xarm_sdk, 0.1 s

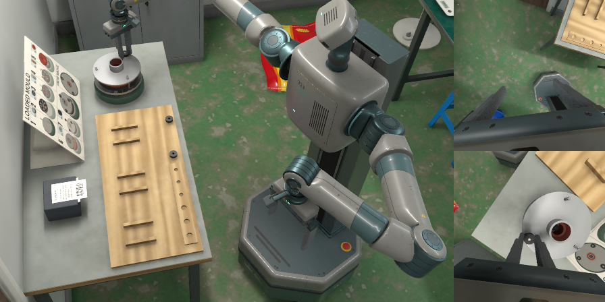R 393 -772 124, 0 0 -100, 99 12 0, 28. L 470 282 293, 0 0 -100, 0 -100 0, 128. Base. Camera 1098 757 1608, -39 -47 -79, -80 60 3
right.set_servo_cartesian([392.9, -772.2, 124.0, -179.9, 0.1, 96.8])
right.set_gripper_position(187)
left.set_servo_cartesian([469.9, 281.5, 293.5, -179.9, 0.1, 0.0])
left.set_gripper_position(850)
base.move(0.0, 0.0, 0.0)

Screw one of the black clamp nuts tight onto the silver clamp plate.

right.set_servo_cartesian([392.8, -771.9, 124.7, -179.9, 0.1, 86.9])
right.set_gripper_position(0)
left.set_servo_cartesian([469.7, 281.7, 293.7, -179.9, 0.1, 0.0])
